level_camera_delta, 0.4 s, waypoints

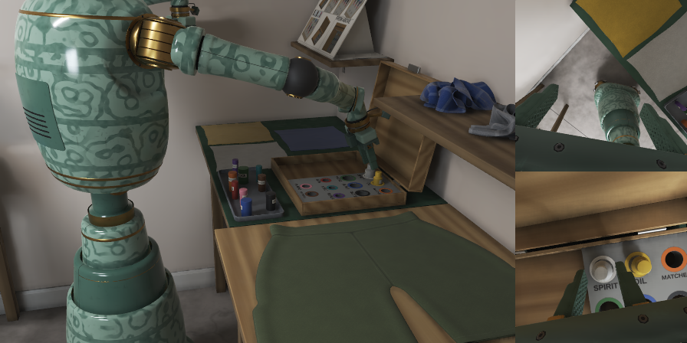R 326 550 1403, 34 94 10, 27 0 -96, 39. L -268 290 1830, 0 100 0, 72 0 -70, 110. Base. Camera 630, 0 38 92, 100 1 0

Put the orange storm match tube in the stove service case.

R444478495500499500500 L500500500 B500500501
